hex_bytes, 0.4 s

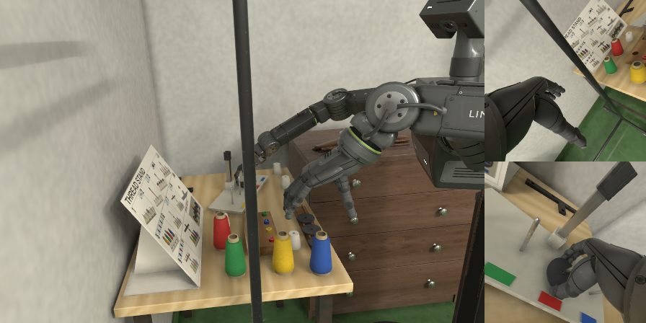R -18 579 1285, -1 100 -3, -91 0 42, 50, tips 13 6 105, 20 69 106, 6 68 105, -8 34 50, -18 34 45. L 114 288 515, 0 100 0, 97 0 -24, 81, tips 13 10 103, 18 -89 104, 3 -90 105, -11 -90 102, -24 -88 86. Base. Camera 605, -2 35 94, 100 6 0

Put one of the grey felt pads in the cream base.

8008008008008008004DD7FF7B87FF8028458017FF835801800800800800800800800800800800800800000800800800800800800800800800800800800800800800800800800
